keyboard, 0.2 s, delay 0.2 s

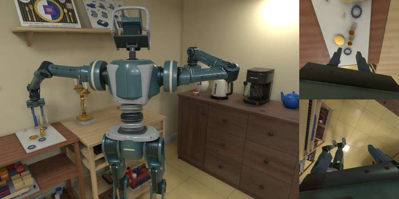R 279 287 1342, 0 100 0, 99 0 -16, 110. L -828 521 1387, 0 100 0, 92 0 38, 44. Base. Camera 696, 0 28 96, 100 2 0

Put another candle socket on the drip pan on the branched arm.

L> d3 f33 s2 q1
